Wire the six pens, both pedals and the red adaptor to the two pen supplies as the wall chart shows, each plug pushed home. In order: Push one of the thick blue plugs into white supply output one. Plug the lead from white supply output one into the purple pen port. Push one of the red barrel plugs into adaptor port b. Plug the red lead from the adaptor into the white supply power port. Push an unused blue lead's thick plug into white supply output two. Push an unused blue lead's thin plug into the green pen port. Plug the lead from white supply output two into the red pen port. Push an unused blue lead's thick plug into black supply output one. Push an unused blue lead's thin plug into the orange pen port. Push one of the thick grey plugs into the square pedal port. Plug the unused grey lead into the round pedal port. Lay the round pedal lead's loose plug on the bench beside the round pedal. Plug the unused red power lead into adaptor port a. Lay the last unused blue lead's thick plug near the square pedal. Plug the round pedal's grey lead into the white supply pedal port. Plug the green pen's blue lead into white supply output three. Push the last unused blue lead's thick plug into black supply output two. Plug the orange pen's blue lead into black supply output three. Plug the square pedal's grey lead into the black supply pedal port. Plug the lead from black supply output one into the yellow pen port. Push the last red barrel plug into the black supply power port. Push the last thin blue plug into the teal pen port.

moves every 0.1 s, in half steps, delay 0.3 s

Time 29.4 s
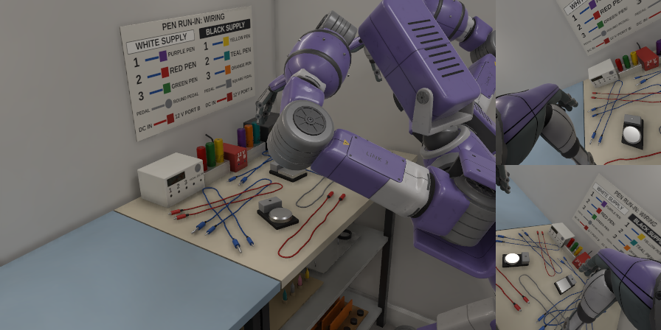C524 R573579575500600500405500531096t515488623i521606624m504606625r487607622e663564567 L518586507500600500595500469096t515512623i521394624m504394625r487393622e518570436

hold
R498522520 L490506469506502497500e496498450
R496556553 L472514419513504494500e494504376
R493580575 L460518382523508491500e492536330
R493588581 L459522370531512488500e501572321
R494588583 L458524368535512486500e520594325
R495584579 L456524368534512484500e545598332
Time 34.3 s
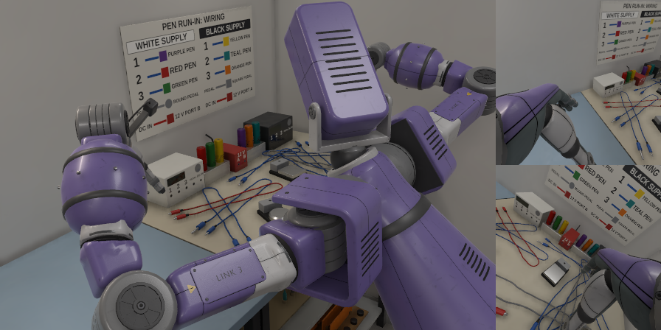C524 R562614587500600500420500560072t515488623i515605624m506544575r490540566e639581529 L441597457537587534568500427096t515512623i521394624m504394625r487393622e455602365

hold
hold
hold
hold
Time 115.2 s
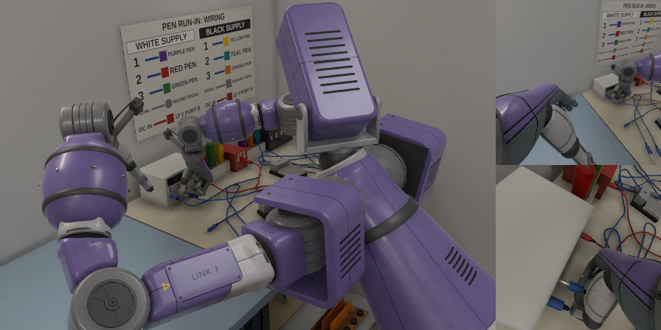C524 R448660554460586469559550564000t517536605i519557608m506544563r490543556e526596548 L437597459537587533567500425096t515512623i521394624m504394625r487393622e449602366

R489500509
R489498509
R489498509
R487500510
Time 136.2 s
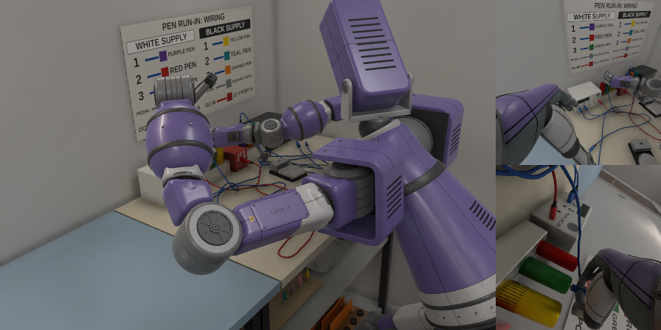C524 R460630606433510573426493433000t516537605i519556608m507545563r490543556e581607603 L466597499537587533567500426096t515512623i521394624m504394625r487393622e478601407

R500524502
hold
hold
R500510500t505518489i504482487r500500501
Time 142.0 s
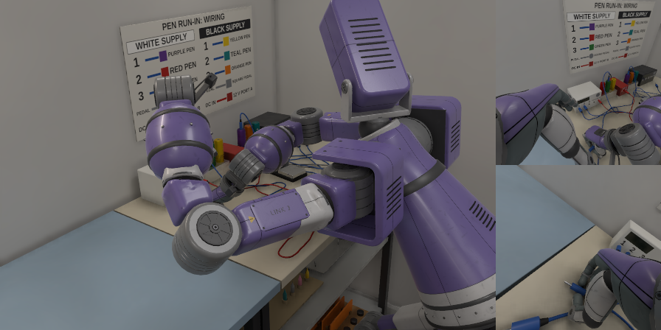C524 R467667521497600494411500545006t518532606i518561607m506544574r490540566e538613572 L465597499537587533567500426096t515512623i521394624m504394625r487393622e477602407

Rt500503500i500498500
Rt501506496i501493496m500500499r500500499
Rt502514491i503486491m500500497r500500497
Rt503520486i505481486
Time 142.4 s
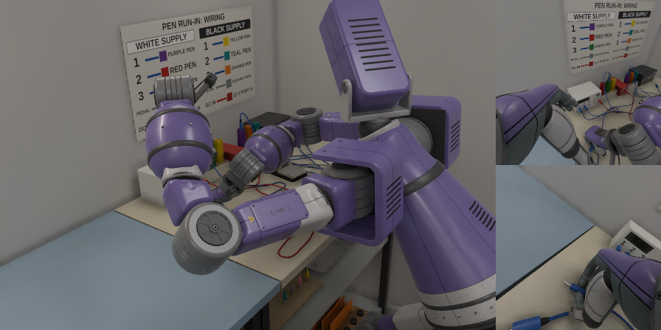C524 R467667521497600494411500545001t517535607i518557608m506544574r490540566e538613572 L465597499537587533567500426096t515512623i521394624m504394625r487393622e477602407

Rt503519488i504482488m500500497r500500497
R500502500t502519489i504481488m500500497r500500497
Rm500500497
Ri504481487m500500497r500500497
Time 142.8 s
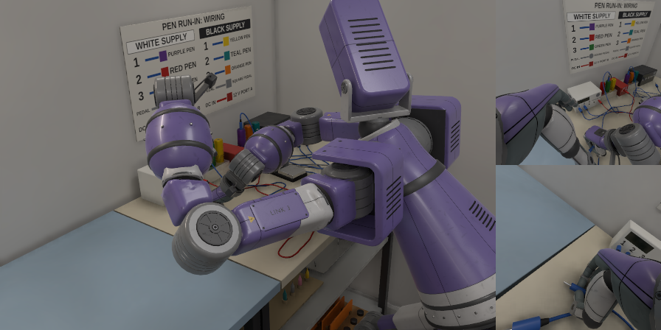C524 R467667521497600494411500545000t518537605i519556607m506544571r490540563e538613572 L465597499537587533567500426096t515512623i521394624m504394625r487393622e477602407

R500502500t503519488m500500497
Rm500500497r500501497
hold
Rm500500497r500501498
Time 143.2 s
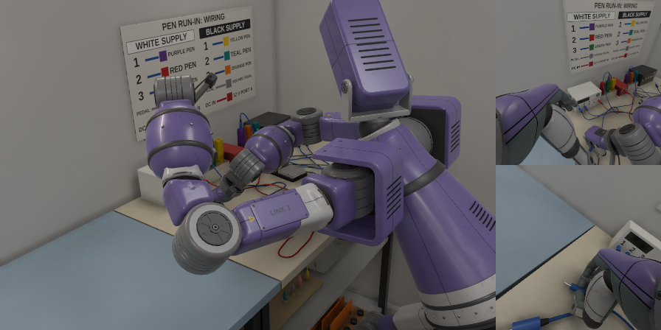C524 R467667521497600494411500545000t517537605i519556607m506544568r490540559e538613572 L465597499537587533567500426096t515512623i521394624m504394625r487393622e477602407

hold
hold
R500490500m500501499r500501499
R500478500500498500500
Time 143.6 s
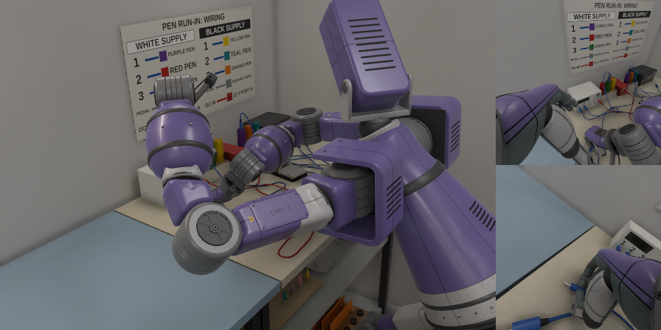C524 R467667521497600494411500545000t518537605i519556607m506544564r490541557e538613572 L465597499537587533567500426096t515512623i521394624m504394625r487393622e477602407

R500462500
R500452504504498498500
R496438521513496494500
R491430541527490489500e498436496
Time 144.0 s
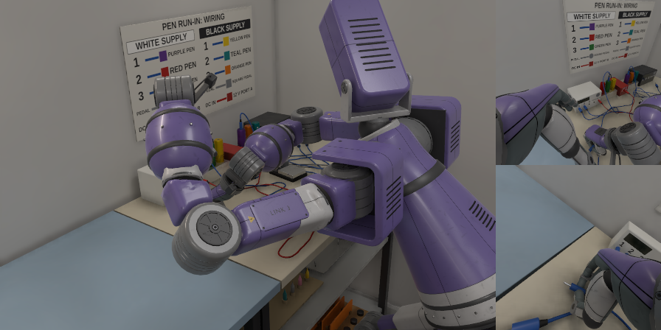C524 R467664521497600494410500544000t518537605i519556607m506545563r490542556e538611573 L465597499537587533567500426096t515512623i521394624m504394625r487393622e477602407

R489428558537486486500e497430492
R488438566541486485500e499436490
R486446566543486487500e496444484
R483452564545484487500
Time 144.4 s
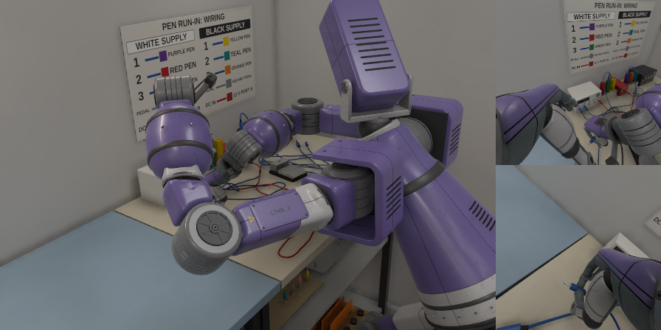C524 R466651528502600507408499540000t518537605i519556607m506545563r490542556e538600572 L465597499537587533567500426096t515512623i521394624m504394625r487393622e478602407

R483458562547484486500
R481462561545484491500
R479462559545484493500
R479464559545484493500
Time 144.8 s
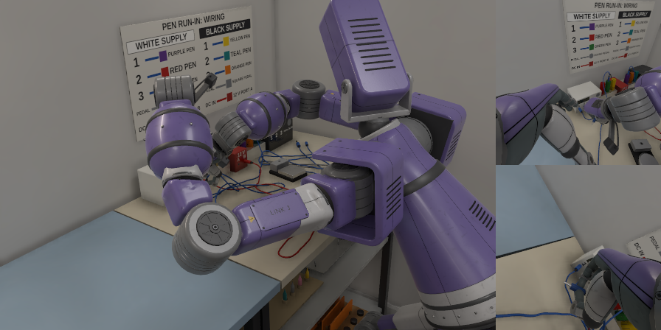C524 R463640542509592538404498529000t518537605i519556607m506545563r490542556e537590569 L465597499537587533567500426096t515512623i521394624m504394625r487393622e477602407

R479466559545484493500
R477470561546484495500e503478494
R475472561546484497500e503478494
R473472564546484499500
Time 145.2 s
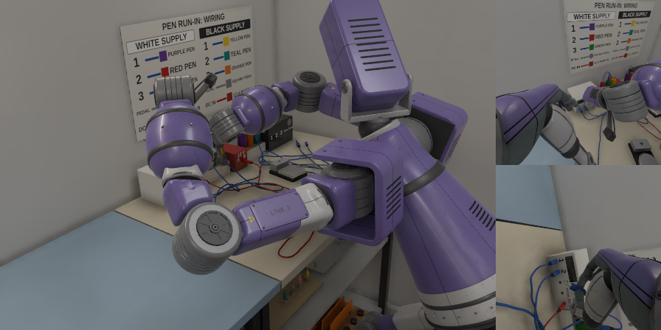C524 R459632556508574566401496517000t518537605i519556607m506545563r490542556e537584567 L465597499537587533567500426096t515512623i521394624m504394625r487393622e477602407

R472474570546484501500
R473480576546484501500
R472490584544484501500e507522523
R472500590543486503500e510542535
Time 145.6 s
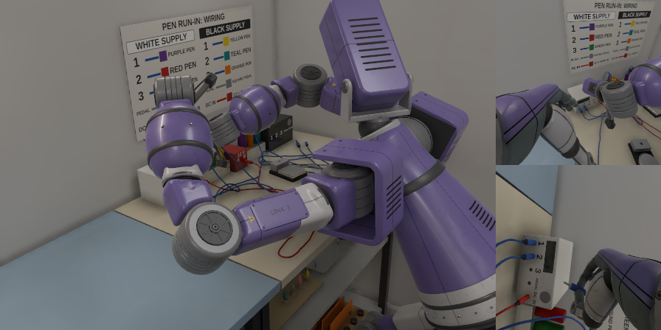C524 R453624570501548588400495504000t518537605i519556607m506545563r490542556e538581566 L465597499537587533567500426096t515512623i521394624m504394625r487393622e478602407

R482514587537488504500e513550541
R495520575527490503500e519548542
R507518556514494502500e523540540
R511512543
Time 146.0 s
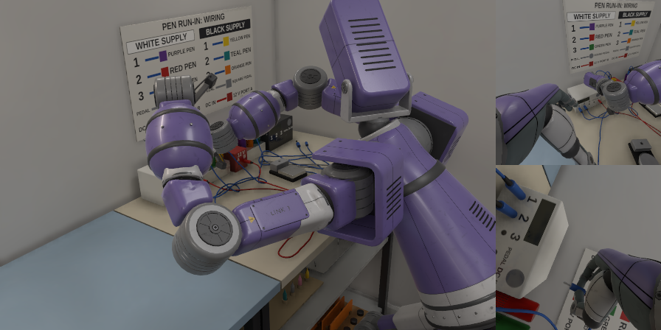C524 R447622588491519598400494492000t518537605i519556607m506545563r490542556e540588572 L465597499537587533567500426096t515512623i521394624m504394625r487393622e478602407

R509504523
R503504508
hold
hold
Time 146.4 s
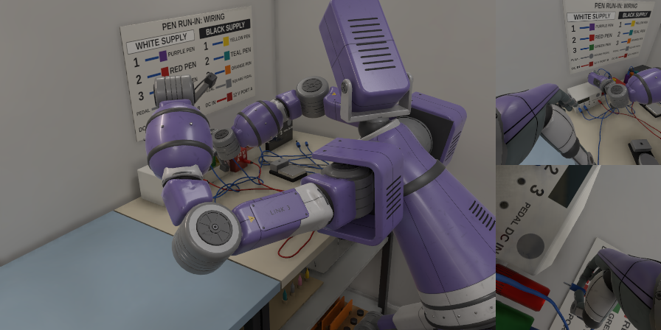C524 R447624599488510599401494488000t518537605i519556607m506545563r490542556e544593578 L465597499537587533567500426096t515512623i521394624m504394625r487393622e478601407

hold
R502500502t503518489i504481485r500501500
R513504509
R528506515
R536506512
R539504504
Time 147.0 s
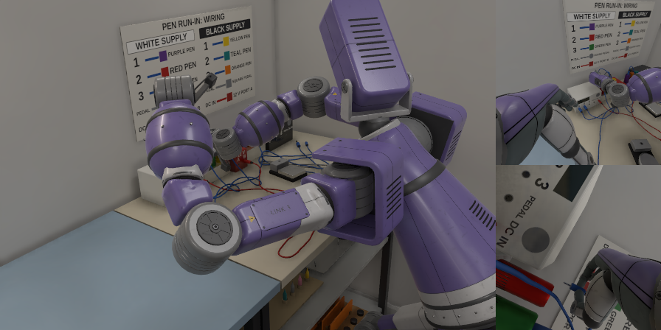C524 R448625599487510599401494488000t518537605i519556607m506545563r490543556e545593579 L465597499537587533567500426096t515512623i521394624m504394625r487393622e478601407

R538504496
R537502490
R537500490e520486514
R537498490
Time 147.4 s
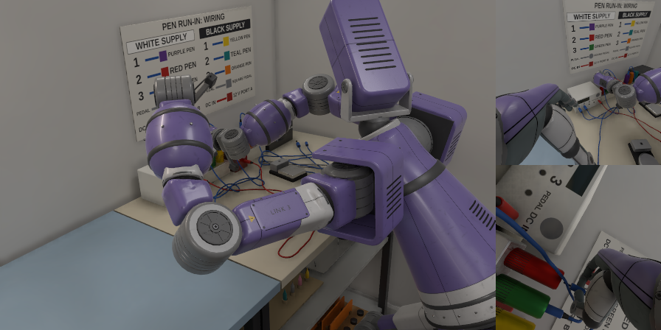C524 R455626601487510599401494488000t518537605i519556607m506545563r490543556e550593584 L465597499537587533567500426096t515512623i521394624m504394625r487393622e478601407

R533498492
R527500493
R501498494
R475496497
